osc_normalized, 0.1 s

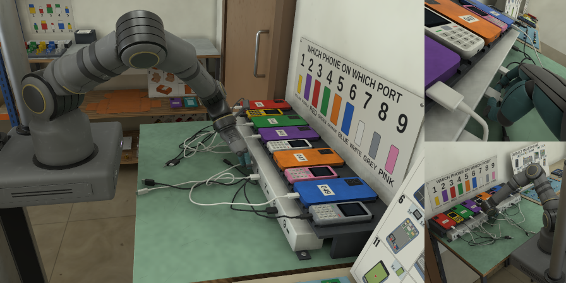R 514 -11 14, 38 1 -93, 2 -100 0, 4, tips 14 27 90, 15 49 91, 6 37 53. Base. Camera 297 -776 502, 14 88 -46, 99 -15 1

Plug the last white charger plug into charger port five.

[-0.004, -0.006, 0.000, 0.000, 0.000, 0.000, 1.00, 0.000, 0.000, 0.000, -0.001, 0.006, 0.000, 0.000, 0.000, 0.000, 0.000, 0.000, 0.000]
